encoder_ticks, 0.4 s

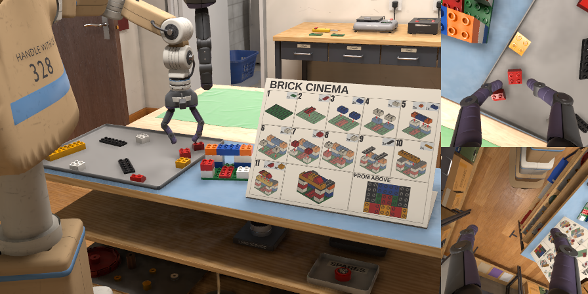R joints 137 14 -110 91 -84 44 71, 375 -163 410, 0 0 -100, 0 100 0, 126, tips 0 -74 146, 0 74 147. L joints 80 70 -107 93 -64 -5 118, 314 494 65, 0 0 -100, -99 -10 0, 43, tips 0 30 146, 0 -29 147. Torso joints 636. Base. Camera 362 -989 594, 3 93 -36, 100 -6 -5
3601,2207,801,3079,1094,2554,2857,126,0,-74,146,0,74,147,2963,2850,835,3112,1314,1993,3395,43,0,30,146,0,-29,147,636,0,0,2048

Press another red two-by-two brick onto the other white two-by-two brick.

3601,2206,801,3079,1093,2554,2858,126,0,-74,146,0,74,147,2933,2846,830,3090,1354,1989,3387,43,0,30,145,0,-30,147,636,0,0,2048
